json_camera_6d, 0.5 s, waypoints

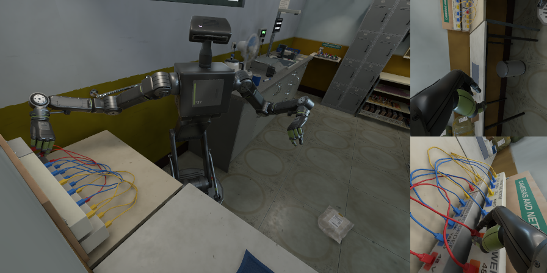R -702 70 808, -36 90 23, 76 43 -49, 2, tips 14 33 124, 16 57 125, 6 45 63, -10 43 56, -22 42 51. L 484 33 964, 22 97 -6, 91 -18 37, 12, tips 16 -28 125, 15 -66 126, 6 -44 74, -10 -41 66, -21 -39 59. Base. Camera 763, 9 -80 -59
{"right": {"position": [-0.702, 0.070, 0.808], "rotation": [0.539, 0.000, 0.842, 0.762, 0.428, -0.487], "gripper": 0.002, "thumb": [0.014, 0.033, 0.124], "index": [0.016, 0.057, 0.125], "middle": [0.006, 0.045, 0.063], "ring": [-0.010, 0.043, 0.056], "little": [-0.022, 0.042, 0.051]}, "left": {"position": [0.484, 0.033, 0.964], "rotation": [-0.349, 0.133, 0.928, 0.911, -0.183, 0.369], "gripper": 0.012, "thumb": [0.016, -0.028, 0.125], "index": [0.015, -0.066, 0.126], "middle": [0.006, -0.044, 0.074], "ring": [-0.010, -0.041, 0.066], "little": [-0.021, -0.039, 0.059]}, "base": [0.000, 0.000, 0.000]}

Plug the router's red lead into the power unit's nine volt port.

{"right": {"position": [-0.707, 0.075, 0.800], "rotation": [0.537, -0.007, 0.843, 0.765, 0.426, -0.484], "gripper": 0.000, "thumb": [0.019, 0.066, 0.109], "index": [0.022, 0.025, 0.107], "middle": [0.006, 0.045, 0.063], "ring": [-0.011, 0.043, 0.056], "little": [-0.021, 0.042, 0.051]}, "left": {"position": [0.484, 0.033, 0.964], "rotation": [-0.350, 0.132, 0.928, 0.911, -0.182, 0.369], "gripper": 0.012, "thumb": [0.016, -0.028, 0.124], "index": [0.015, -0.066, 0.126], "middle": [0.006, -0.044, 0.074], "ring": [-0.010, -0.041, 0.065], "little": [-0.022, -0.039, 0.059]}, "base": [0.000, 0.000, 0.000]}
